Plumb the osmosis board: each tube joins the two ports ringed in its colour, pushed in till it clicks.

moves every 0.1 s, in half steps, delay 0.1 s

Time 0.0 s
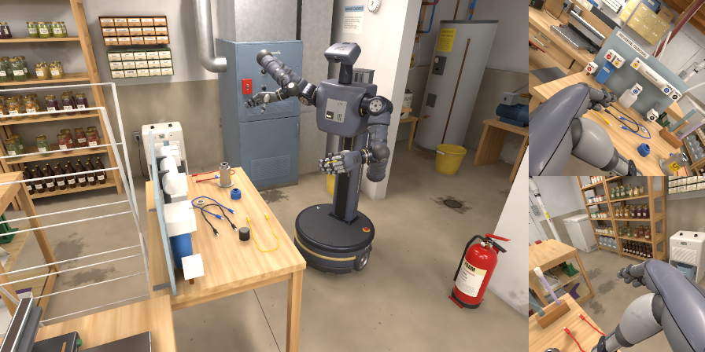C527 R485608660438560451428481567096t515488623i521606624m504606625r487607622l472604602e500554730 L561632546414524545548509587096t515512623i521394624m504394625r487393622l472396602e637676602

hold
Rm500498500
Ri498500500m500481499r500489501l500498501
Ri496500500m500456485r500458494l502476507
Ri495500500m502445462r502437467l506446496
Rm502459456r503450448l507439468
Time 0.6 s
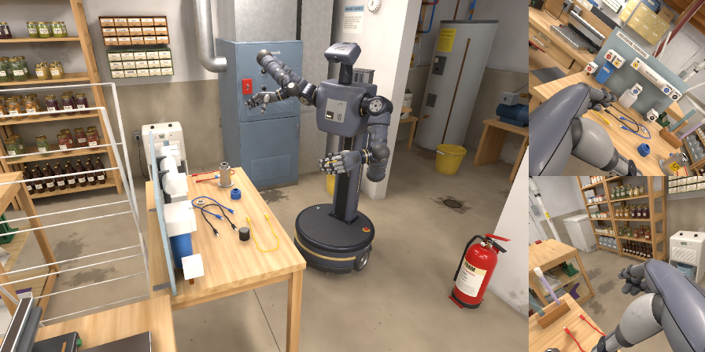C527 R485608660438560451428481567080t515488623i517606624m504561609r488562613l474576609e500554730 L561632546414524545548509587096t515512623i521394624m504394625r487393622l472396602e637676602

Ri498500500m502483469l505462455
Rl501489465
Rm500499494l500500486
Rm500500496r500500495l501500495
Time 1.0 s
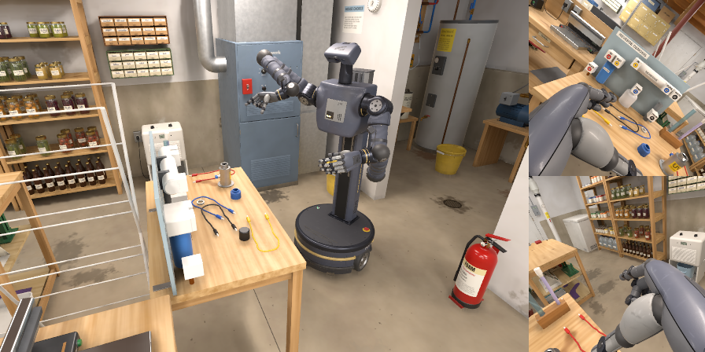C527 R485608660438561451428481567072t515488623i515605624m506544577r490540571l478538563e500554730 L561632546414524545548509587096t515512623i521394624m504394625r487393622l472396602e637676602

R500496500l501501496 L500496500
R500488500r500501497l500501497e500488500 L500488500e500488500
R500476500e499474498 L500476500e501474502
R501466502e499464498 L501464502e501464502
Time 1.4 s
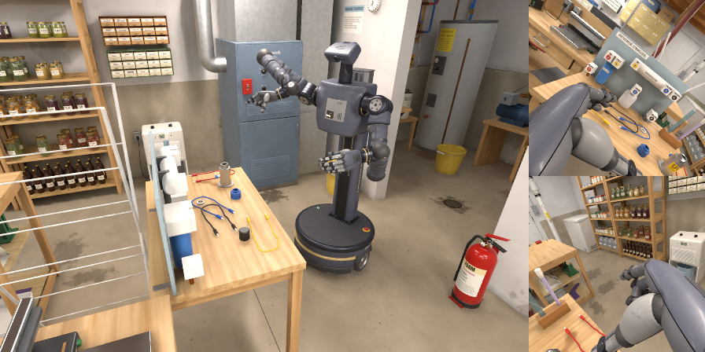C527 R485605660438560451428481567072t515488623i515605624m506544575r490540566l479539560e500551730 L561629546414524545548509587096t515512623i521394624m504394625r487393622l472396602e637674602

R501456502e501460502 L501456502e499460498
R500446500e503456508 L500448500e498456494
R500452500e502458503 L500452500e499456496
R500458500e500460500 L500458500e500458500
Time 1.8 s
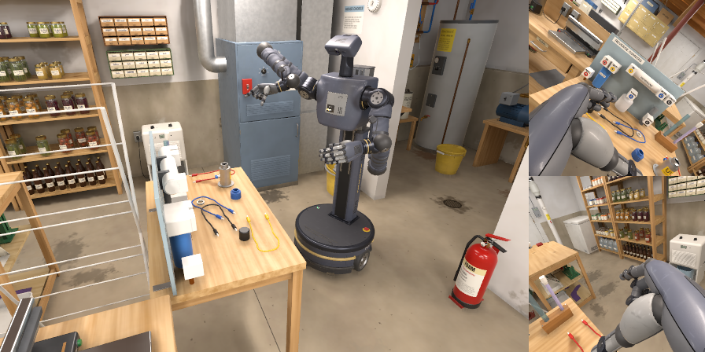C527 R485594660438561451428481567072t515488623i515605624m506544575r490540566l479539560e500542731 L561618546414524545548509587096t515512623i521394624m504394625r487393622l472396602e636664601

R500460500e499460498 L500460500e500460500
R500460500e500458500 L500458500e500460500
R500458500e500458500 L500458500e500460500
R500460500e499458498 L500460500e501460502
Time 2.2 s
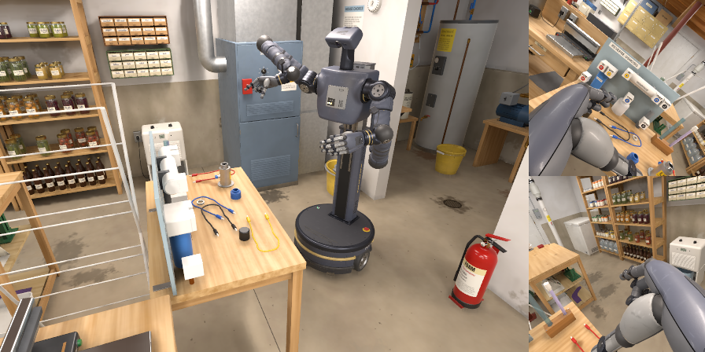C527 R485585660438561451428481567072t515488623i515605624m506544575r490540566l479539560e500533731 L561609546414524545548509587096t515512623i521394624m504394625r487393622l472396602e636655601

R500458500e500458500 L500458500e500458500
R500460500e500458500 L500460500e501460502
R500458500e500458500 L500458500e500460500
R500460500e500460500 L500460500e500460500
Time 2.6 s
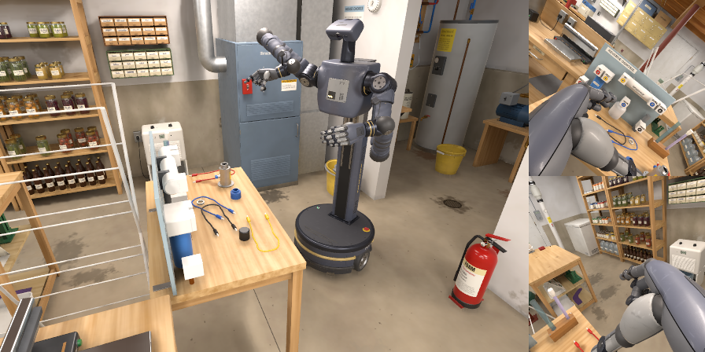C527 R485576660438561451428481567072t515488623i515605624m506544575r490540566l479539560e500524731 L561600546414524545548509587096t515512623i521394624m504394625r487393622l472396602e636646601

R500460500e500460500 L500460500e500460500
R500460500e499460498 L500462500e501460502
R500460500e499460498 L501460502e500460503
R500462500e499460498 L501462502e500460503
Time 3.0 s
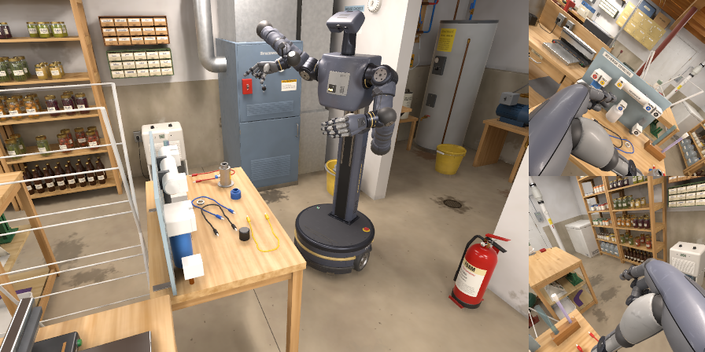C527 R485568660438561451428481567072t515488623i515605624m506544575r490540566l479539560e500515731 L561592546414524545548509587096t515512623i521394624m504394625r487393622l472396602e636637601

R501468502e499462496 L500468500e501462504
R501478502e498470494 L500478500e502470506
hold
hold
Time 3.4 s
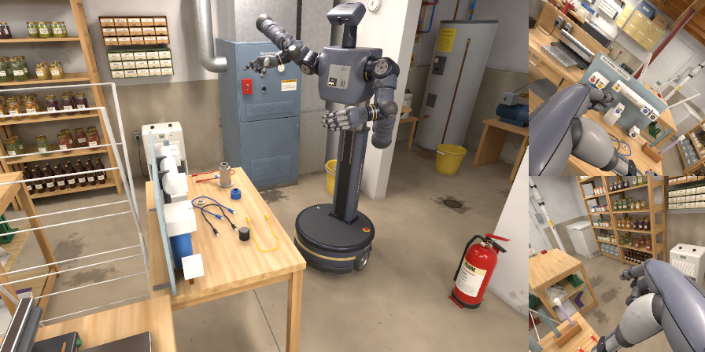C527 R485563660437560451429481567072t515488623i515605624m506544575r490540566l479539560e499509730 L561587547414524545548509587096t515512623i521394624m504394625r487393622l472396602e637631602

hold
hold
R500498500
hold
L500498500 B500500505
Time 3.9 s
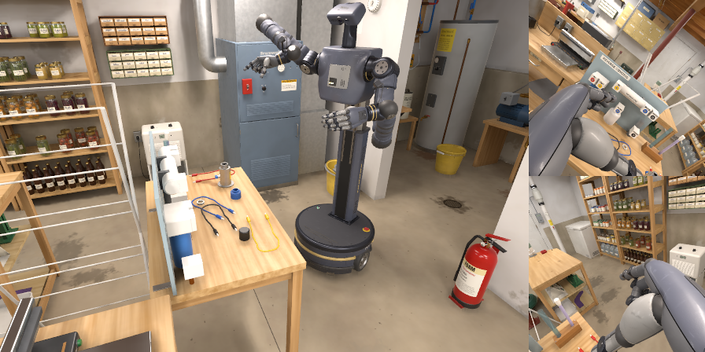C527 R485563660438561451428481567072t515488623i515605624m506544575r490540566l479539560e500509730 L561587547414524545548509587096t515512623i521394624m504394625r487393622l472396602e637632602

B500500515
B500500528
R503498498 L505500496 B500500539
B500500549
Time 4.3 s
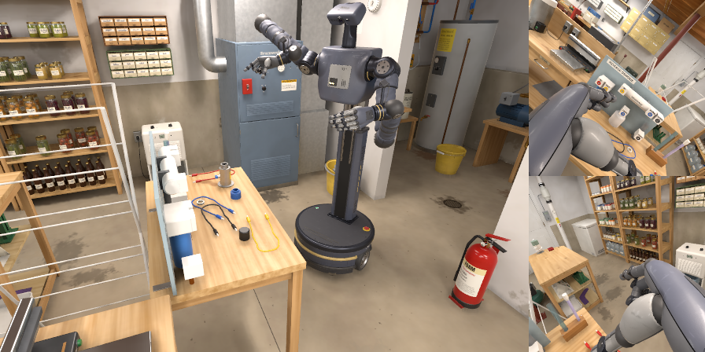C527 R488563651442561446424481562072t515488623i515606624m506544575r490540566l479539560e497509721 L572587543411524538541509591096t515512623i521394624m504394625r487393622l472396602e644632604

R502498496 B500500558
L503500500 B500500565
R502500499 B500500571
B500500575
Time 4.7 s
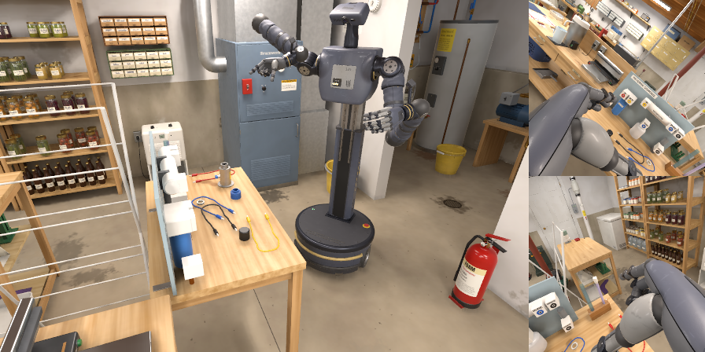C527 R499563626453561436413481546072t515488623i515606624m506544575r490540566l479539560e495509697 L603587537405524520523509597096t515512623i521394624m504394625r487393622l472396602e661632611

B500500577
B500500578
B500500577
B500500574
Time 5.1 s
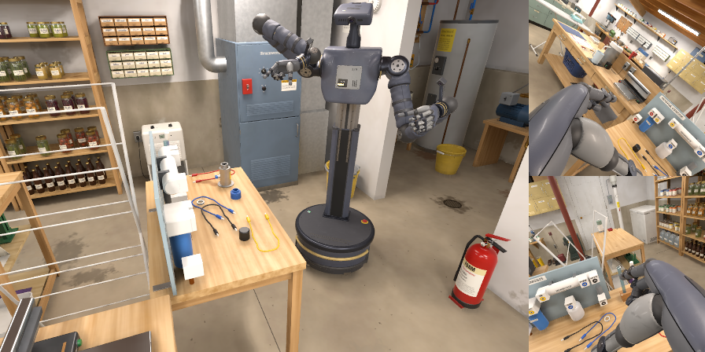C527 R519563601469561427405481524072t515488623i515606624m506544575r490540566l479539560e498509668 L640587538403524498500509600096t515512623i521394624m504394625r487393622l472396602e679632624

B500500568
B500500561
B500500553
B500500545
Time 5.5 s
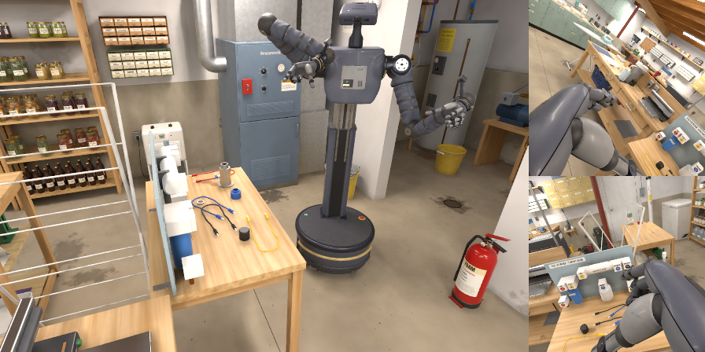C527 R538563584483561422402481506072t515488623i515606624m506544575r490540566l479539560e505509646 L670587545405524479481509598096t515512623i521394624m504394625r487393622l472396602e692632637

R497500502 B500500534
L497498500 B500500522
B500500510
R496500501 L494498499 B502500503
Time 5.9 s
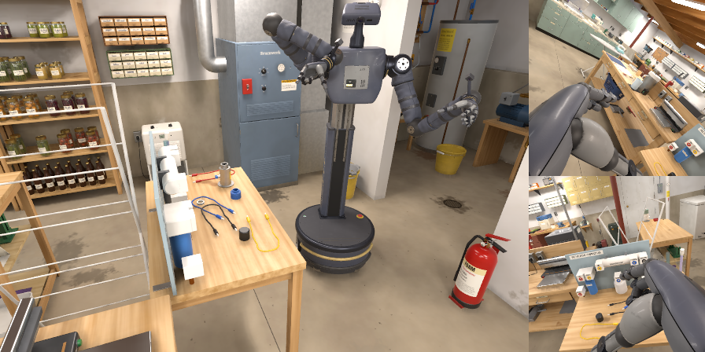C527 R547563579489561421402481499072t515488623i515606624m506544575r490540566l479539560e509509638 L681587550407524472474509596096t515512623i521394624m504394625r487393622l472396602e696631642

B507500500
B513500499
B519500499
B526500500
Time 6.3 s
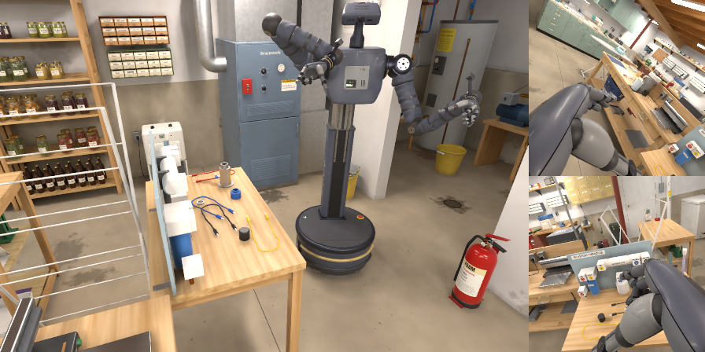C527 R546563574489560421402481499072t515488623i515606624m506544575r490540566l479539560e508509634 L680586545407524472474509596096t515512623i521394624m504394625r487393622l472396602e695632637

B532500500
B537500500
B542500500
B547500500
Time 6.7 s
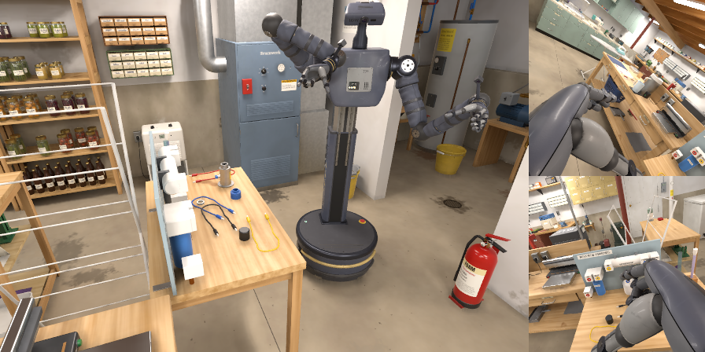C527 R546563558489560421402481499072t515488623i515606624m506544575r490540566l479539560e508509618 L680586529407524472474509596096t515512623i521394624m504394625r487393622l472396602e695632621

L500502497 B552500500
B556500500
B560500501
B564500501
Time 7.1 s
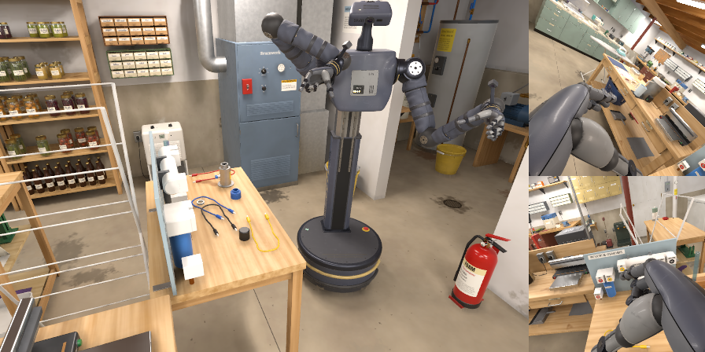C527 R546563534489560421402481499072t515488623i515606624m506544575r490540566l479539560e508509594 L679587505407524472474509596096t515512623i521394624m504394625r487393622l472396602e695632597

B567500500
B568500500
B570500500
B572500500
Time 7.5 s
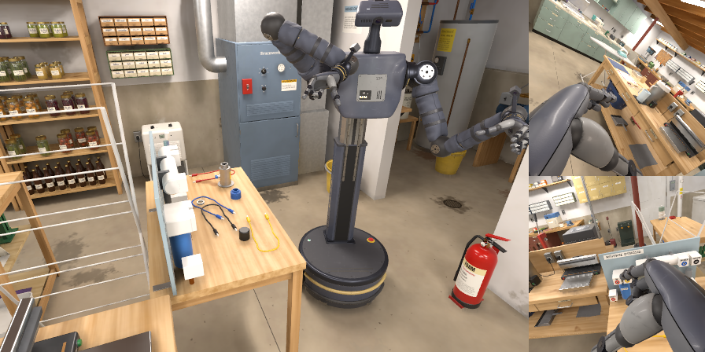C527 R545563504490561421402481499072t515488623i515606624m506544575r490540566l479539560e507509564 L679587475407524472474509596096t515512623i521394624m504394625r487393622l472396602e694632568

B573500500
B573500501
R500500500 B573500501
B572500500
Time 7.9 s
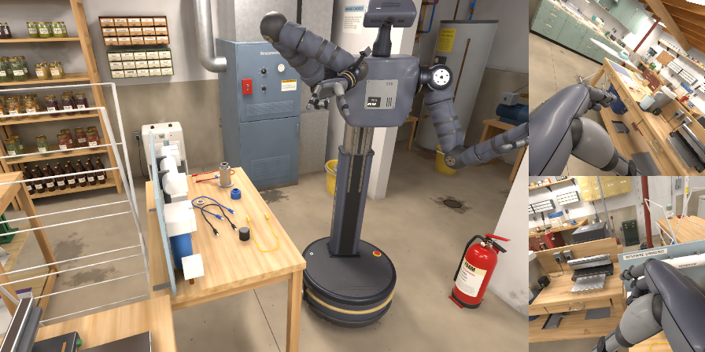C527 R545563471490561421402481498072t515488623i515606624m506544575r490540566l479539560e507509531 L679587443407524472473509596096t515512623i521394624m504394625r487393622l472396602e694632536

B571500500
B569500500
B567500500
B564500500
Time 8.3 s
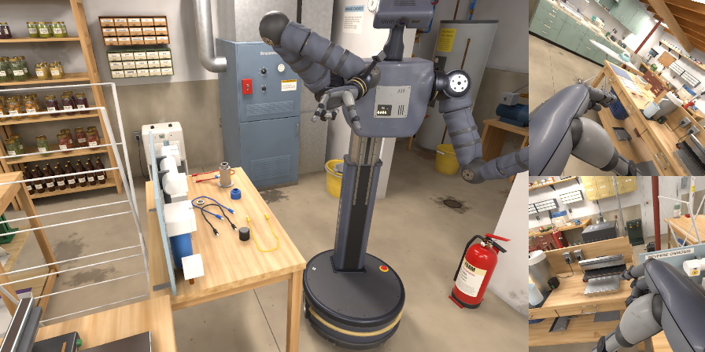C527 R544563441490561421402481498072t515488623i515606624m506544575r490540566l479539560e506509501 L678587412407524472473509596096t515512623i521394624m504394625r487393622l472396602e694632505

B560500500
B556500500
B552500500
B548500501
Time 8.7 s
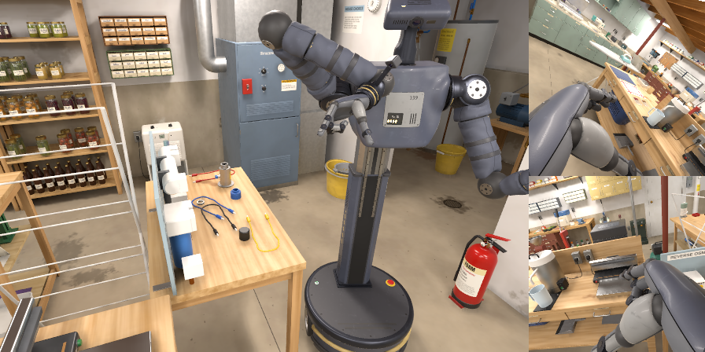C527 R544563416490561421402481498072t515488623i515606624m506544575r490540566l479539560e506509476 L678587387407524472473509596096t515512623i521394624m504394625r487393622l472396602e693631480

B543500501
B537500500
B531500500
B526500500
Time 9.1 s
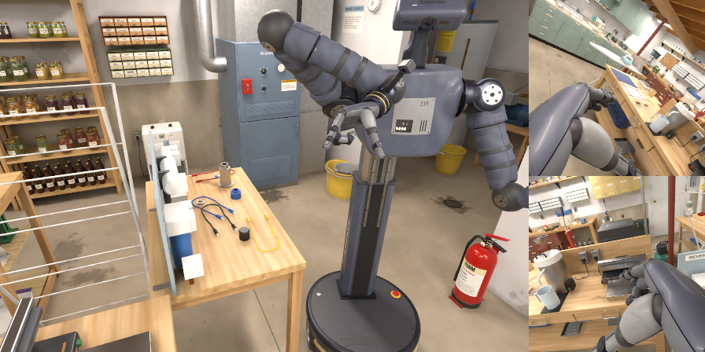C527 R544563399490561421402481498072t515488623i515606624m506544575r490540566l479539560e506509459 L678587370407524472473509596096t515512623i521394624m504394625r487393622l472396602e693631464

B520500500
B514500500
B508500500
B502500498
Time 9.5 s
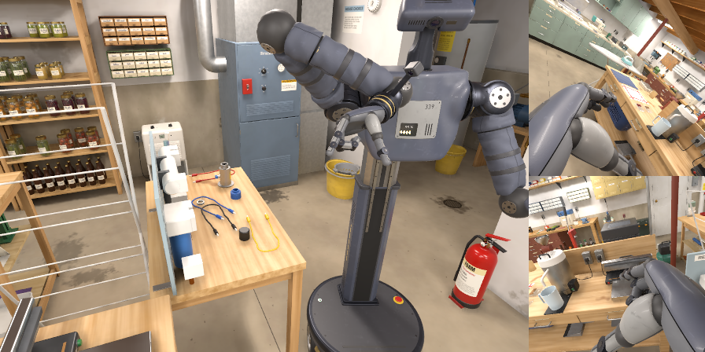C527 R544563392490561421402481498072t515488623i515606624m506544575r490540566l479539560e506509452 L678587364407524472473509596096t515512623i521394624m504394625r487393622l472396602e693631457

B500500491
B499500480
R497500502 B500500468
L495500497 B500500458
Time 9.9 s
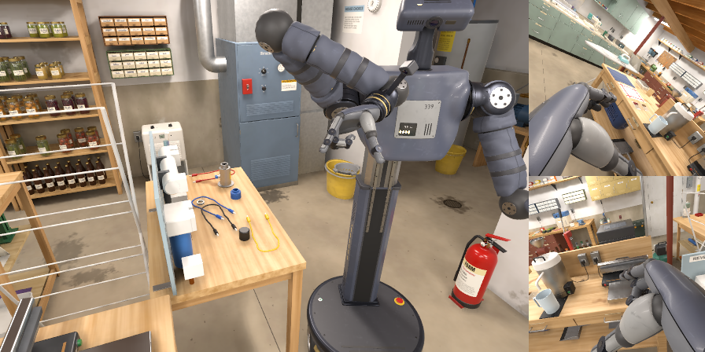C527 R538563397485560422402481504072t515488623i515606624m506544575r490540566l479539560e503509459 L670587361406524477478509597096t515512623i521394624m504394625r487393622l472396602e690632453

B500500449
B500500441
R498498504 B500500434
L498500501 B500500429
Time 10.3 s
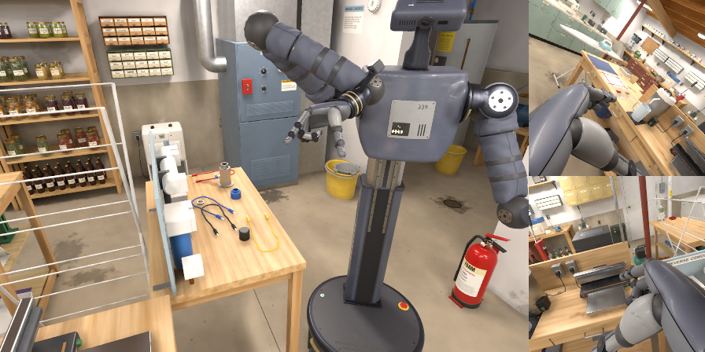C527 R519563412472561425404481521072t515488623i515606624m506544575r490540566l479539560e495509479 L643587353403524494496509599096t515512623i521394624m504394625r487393622l472396602e679631440

B500500425
B500500422
B500500421
L500498503 B500500422
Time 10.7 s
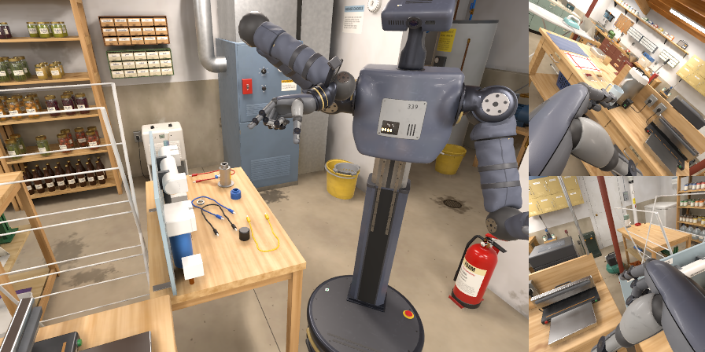C527 R499563436456561434411481542072t515488623i515606624m506544575r490540566l479539560e491509507 L605587351404524516519509598096t515512623i521394624m504394625r487393622l472396602e661632427

B500500425
B500500429
B500500434
L502500499 B500500441
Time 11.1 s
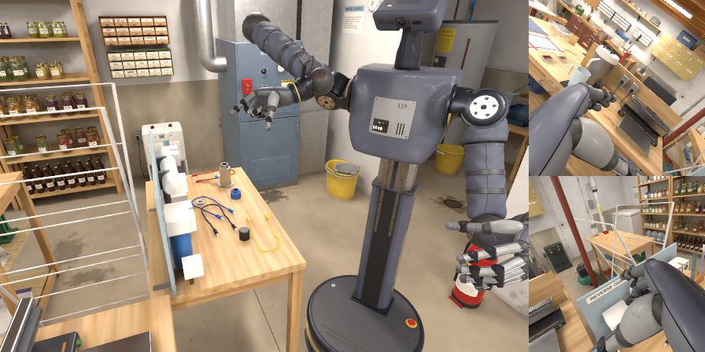C527 R486563463442561445423481560072t515488623i515606624m506544575r490540566l479539560e494509534 L571587357410524537540509591096t515512623i521394624m504394625r487393622l472396602e642632419

B500500449
R502500499 L504500499 B500500458
B500500468
B500500479
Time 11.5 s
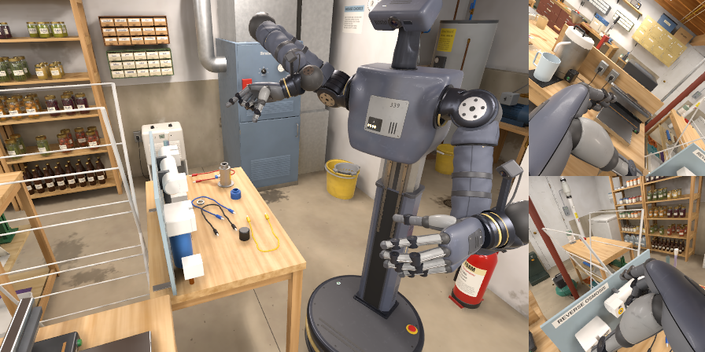C527 R481563481436561453431481570072t515488623i515606624m506544575r490540566l479539560e498509549 L551587364416524548552509585096t515512623i521394624m504394625r487393622l472396602e630632416

R502500496 L503500498 B500500490
hold
hold
L502500499
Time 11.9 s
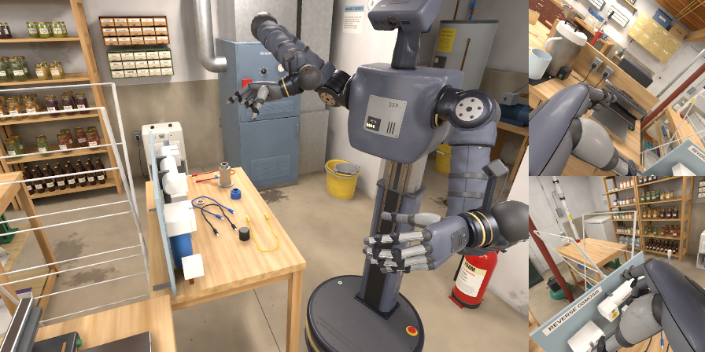C527 R480563482435561454433481571072t515488623i515606624m506544575r490540566l479539560e499509551 L549587364417524550553509584096t515512623i521394624m504394625r487393622l472396602e628632415

hold
hold
hold
hold
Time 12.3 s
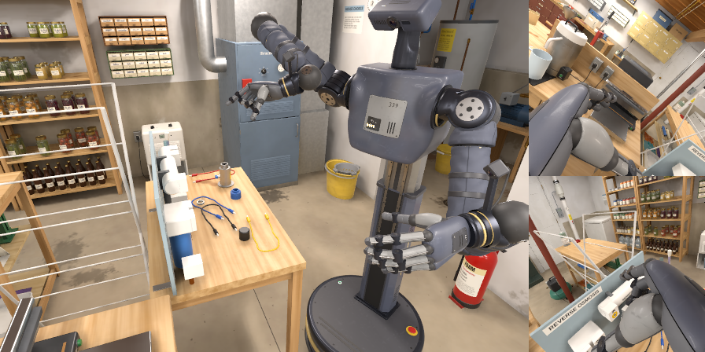C527 R480563482435561454433481571072t515488623i515606624m506544575r490540566l479539560e499509551 L549587364417524550553509584096t515512623i521394624m504394625r487393622l472396602e628631415

R496510495504500492500t500505501i500495501
R491524492510498480500t500512501i500489501
R485544487514496466500t500512501i500487501
R479562483519494452500t500511499i500486494
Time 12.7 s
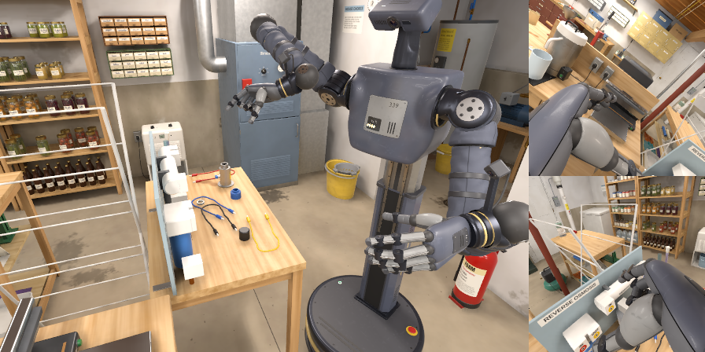C527 R479569481445572458429487569056t515498624i516594625m506544575r490540566l479539560e497512552 L550587364417524550553509584096t515512623i521394624m504394625r487393622l472396602e628631415

R477574480517488444500t500510493i500487487
R476580478514482440500t500513485i500488483
R478588482509476440500t501511484i501490488
R478592484504472441500t501511489i501490495e468578530
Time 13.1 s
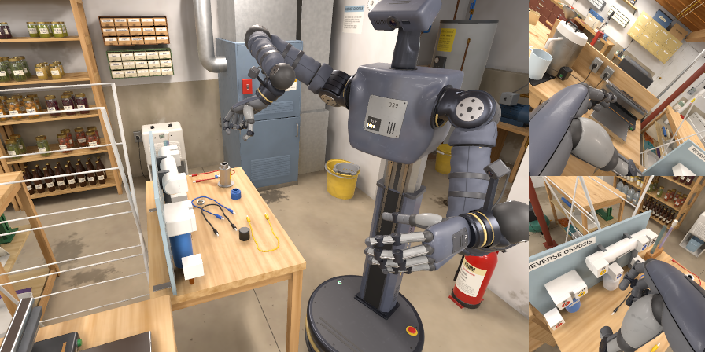C527 R475587476487592462421513560032t516514611i516577608m506544575r490540566l479539560e491523556 L549587364417524550553509584096t515512623i521394624m504394625r487393622l472396602e628631415

R479598486499466447500t501512495i501490499
R480604488495460451500i501490500
R483610491489456460500t501509499i501495500
R482616494484452470500t501506500i501496500
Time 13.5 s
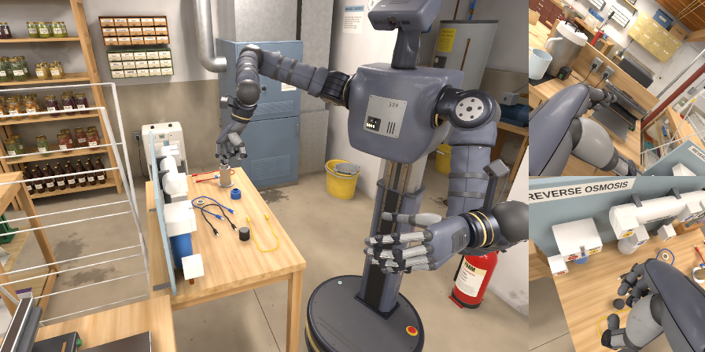C527 R473609473531587462418544535014t517526606i517566608m506544574r490540566l479539560e486539561 L549587364417524550553509584096t515512623i521394624m504394625r487393622l472396602e628631415

R484618500475450481500t500501500i500498499e494564525
R485620507469450493500t500505497i502487495m500500498r500500498l500500498e499564531
R485616520465452504500t500501500i500499500m501500500r500500499l501500500e505580542
R483612534464456513500t501507497i501494498m500500499r500500499l501500500
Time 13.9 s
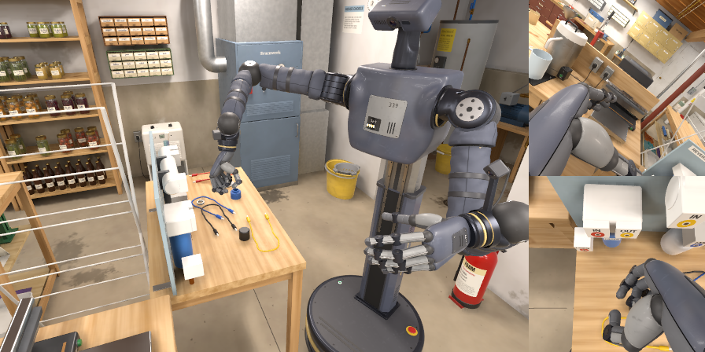C527 R470635475552576461416553493004t517531605i519558605m506544573r490540565l479539558e486555568 L549587364417524550553509584096t515512623i521394624m504394625r487393622l472396602e628631415

R480606556466464524500t500499502i499506503m500500501r500500501l500500501
R482598575470470533500t500498501
R485590591477474538500
R486580599482480539500e537536557
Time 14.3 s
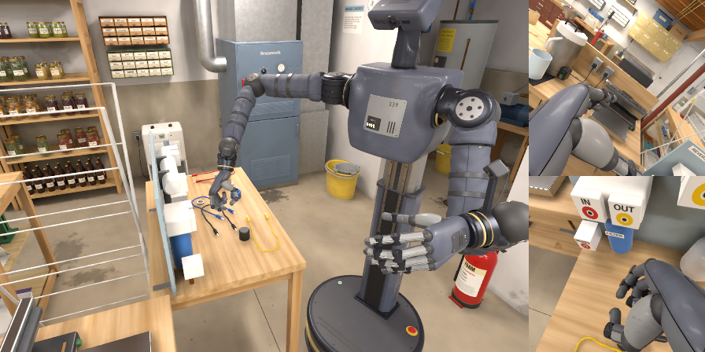C527 R465656490544579457412529463008t518531606i518563608m506544574r490540566l478539559e491565580 L549587364417524550553509584096t515512623i521394624m504394625r487393622l472396602e628631416

R486568602490486539500e536528553
R485558598494490535500e533522545 Le499500498
R490550584497494528500e526518533
R492546577500498523500e522514521
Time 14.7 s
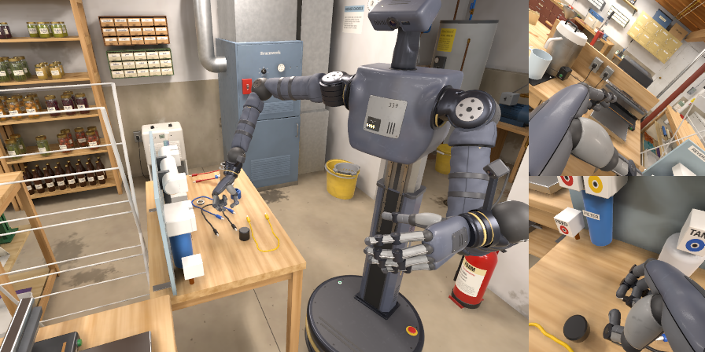C527 R462670511527585456411504454008t518530606i518564608m506544574r490540566l478539559e498570589 L549587364417524550553509584096t515512623i521394624m504394625r487393622l472396602e628632415

R494536563502500519500e515510516
R495530552503500513500
R497522535502500509500
R499514518
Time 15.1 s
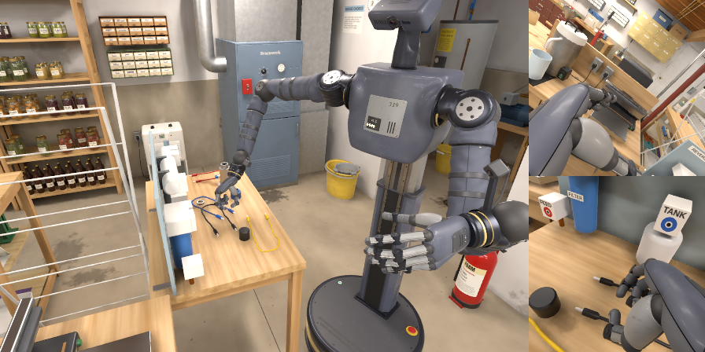C527 R460677522517589457411495454008t518530606i518564608m506544574r490540566l478539559e500572592 L549587364417524550553509584096t515512623i521394624m504394625r487393622l472396602e628631415

R500506510501502502500
hold
hold
hold
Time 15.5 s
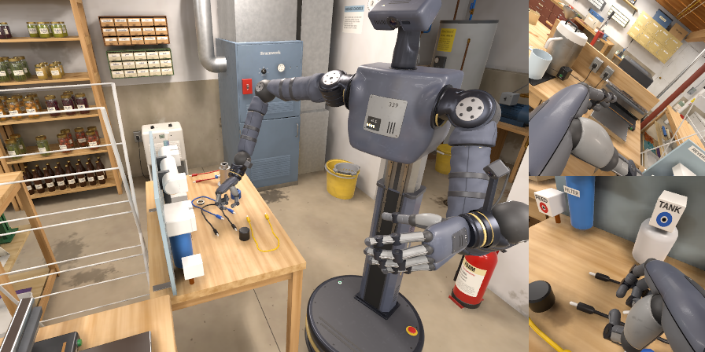C527 R460678524516589457411495455008t518530606i518564608m506544574r490540566l478539559e500572592 L549587364417524550553509584096t515512623i521394624m504394625r487393622l472396602e628631415

R502508493
R505518486
R508532478
R510542474503500500500
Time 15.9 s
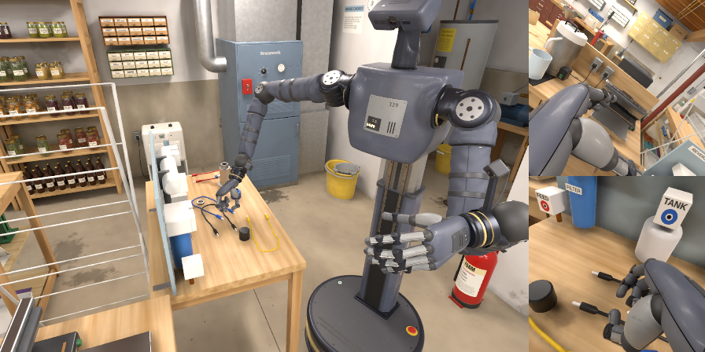C527 R461682521516589457411495455008t518530606i518564608m506544574r490540566l478539559e499575589 L549587364417524550553509584096t515512623i521394624m504394625r487393622l472396602e628631415

R509546475
R508544481
R504536489
R500530497
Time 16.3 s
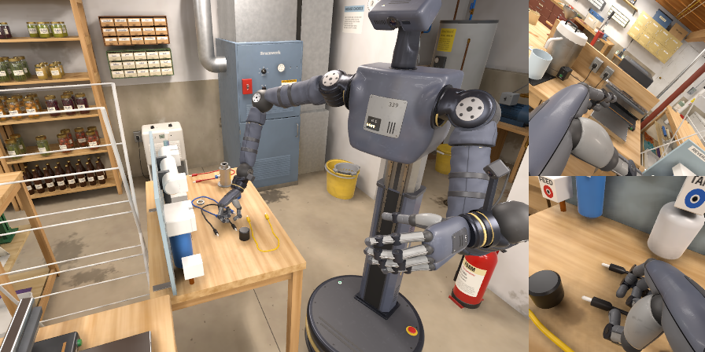C527 R463691516516589458411495455008t518530606i518564608m506544574r490540566l478539559e497582583 L549587364417524550553509584096t515512623i521394624m504394625r487393622l472396602e628631415

R500520500
R500510500
R498504501
hold
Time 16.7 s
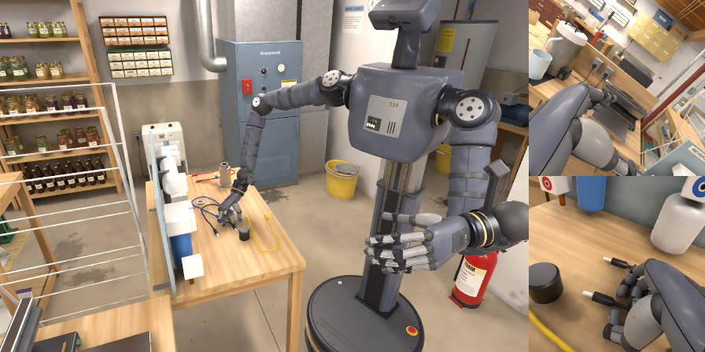C527 R463693516516589458411495455009t518530606i518564608m506544574r490540566l479539559e496584582 L550587364417524550553509584096t515512623i521394624m504394625r487393622l472396602e628631415

hold
Rl501500500
hold
Rt499501501e511510511
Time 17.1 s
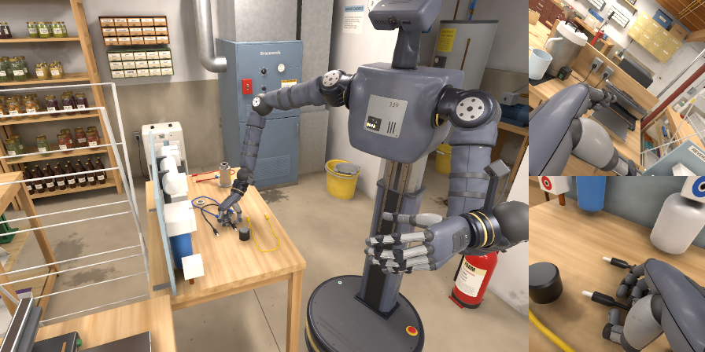C527 R463694516516589458411495455009t518530606i518564608m506544574r490540566l479539559e496584582 L550587364417524550553509584096t515512623i521394624m504394625r487393622l472396602e628631415

Rl500500501e516516518
Re516516518
Rt498500501e517516515
Re520518515
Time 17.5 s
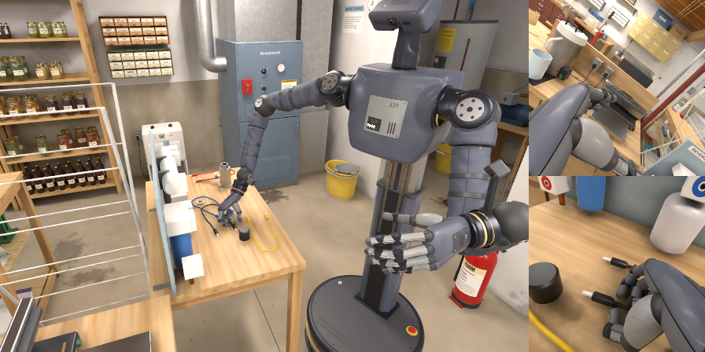C527 R463693517516589458411495455008t518531606i518564608m506544574r490540566l479539560e500587586 L550587364417524550553509584096t515512623i521394624m504394625r487393622l472396602e628632415

Re518516514
Rt498500500e517516512
Re517516512
Rl500500499e517518512
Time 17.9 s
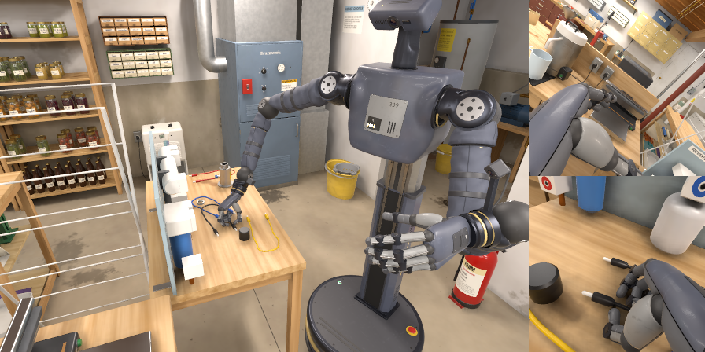C527 R463693516516589458411495455008t518531606i518564608m506544574r490540566l479539560e504590588 L550587364417524550553509584096t515512623i521394624m504394625r487393622l472396602e628631415

Rt497500501e520518512
Re517516509
Re516516508
Rt498499500
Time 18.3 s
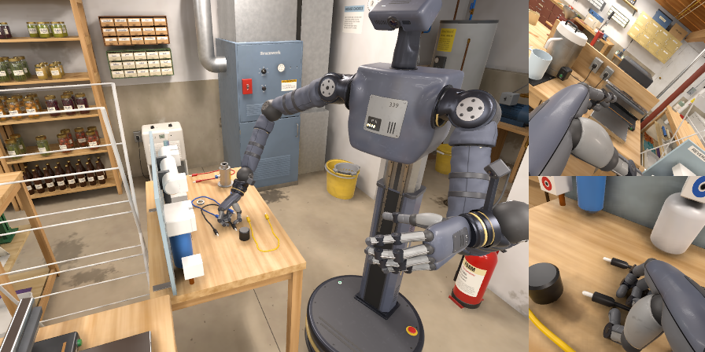C527 R463693516516589458411495455008t517531607i518564608m506544574r490540566l479539559e507594591 L550587364417524550553509584096t515512623i521394624m504394625r487393622l472396602e628631415

Rt499505500i500495500e511510504
Rt500504500
Ri501494500
Rt500502500i501494500
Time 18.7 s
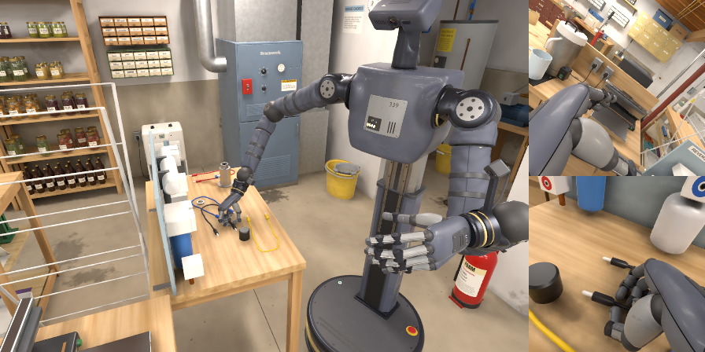C527 R463694517516589458411495455002t518534606i518559608m506544574r490540566l479539559e509595591 L550587364417524550553509584096t515512623i521394624m504394625r487393622l472396602e628631415

Ri501494499
Rt499502500i500494499
Rt499502500i500495499
Rt499503501i501495499
